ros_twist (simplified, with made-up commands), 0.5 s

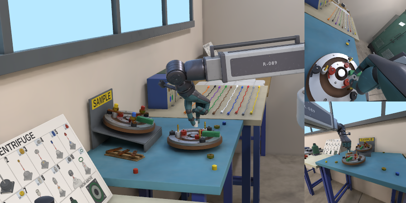R 503 0 957, 0 -1 -100, -52 -85 1, 0, tips 15 37 122, 16 62 122, 7 33 70, -8 29 64, -17 31 57. Base. Camera 224 1530 1369, 27 -94 -21, -96 -27 -4

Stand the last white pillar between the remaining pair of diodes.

twist: {linear: {x: -0.034, y: 0.034, z: 0.001}, angular: {x: 0.00, y: 0.00, z: -0.10}}
gripper: {position: 0.000}
thumb: {thumb_x: 0.000, thumb_y: 0.000, thumb_z: 0.000}
index: {index_x: 0.000, index_y: 0.000, index_z: 0.000}
middle: {middle_x: 0.000, middle_y: 0.000, middle_z: 0.000}
ring: {ring_x: 0.000, ring_y: 0.000, ring_z: 0.000}
little: {little_x: 0.000, little_y: 0.000, little_z: 0.000}
cmd_vel: {linear: {x: 0.000, y: 0.000}, angular: {z: 0.000}}
